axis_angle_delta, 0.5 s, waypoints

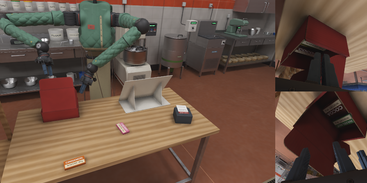R 712 -338 293, 62 22 -75, -77 33 -54, 45. L 729 -120 143, 43 -44 -79, 81 57 12, 5. Base. Camera 1998 68 841, -86 18 -48, 17 98 6

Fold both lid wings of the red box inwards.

right position: 0.8 1.1 2.9; rotation: -0.76 0.19 0.62 13.2
left position: 2.7 -0.8 -0.6; rotation: 0.29 0.40 -0.87 12.7; gripper: 0.7
base: 0.0 0.0 0.0
